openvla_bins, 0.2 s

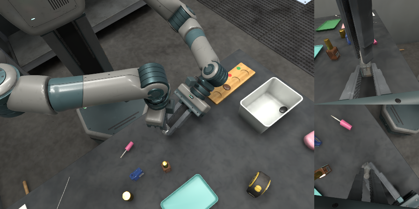R 24 70 717, 14 49 86, 21 -87 45, 15. L 36 90 761, -61 75 26, -60 -65 46, 27. Camera 724, -14 -49 -86

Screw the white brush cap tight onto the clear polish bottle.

128 128 128 139 167 196 19 128 128 128 128 128 128 43
